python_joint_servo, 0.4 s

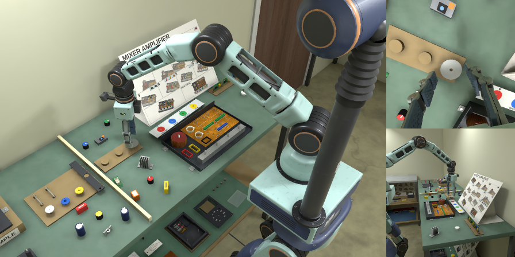R joints -18 53 3 73 -4 54 -17, 603 211 905, 0 -1 -100, 64 -77 1, 61. Torso joints 398. Base. Camera -274 790 1904, 51 -53 -68, -72 -70 1
arm.servo_j([-0.320, 0.924, 0.060, 1.273, -0.067, 0.949, -0.299])
arm.gripper.move(0.061)
torso.move(0.398)
base.move(0.000, 0.000, 0.000)

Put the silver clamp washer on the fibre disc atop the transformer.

arm.servo_j([-0.319, 0.942, 0.060, 1.281, -0.068, 0.918, -0.299])
